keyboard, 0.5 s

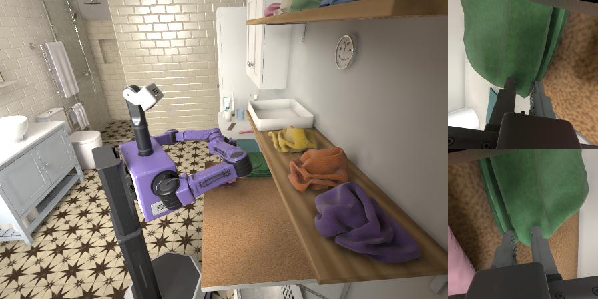R 88 716 1121, 71 70 8, 70 -71 7, 22. L 72 715 1255, 70 71 8, -71 71 -7, 22. Base. Camera 1647, -2 47 88, 100 3 0

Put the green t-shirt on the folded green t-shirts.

R> a25 r19 s2 L> a26 r17 s3
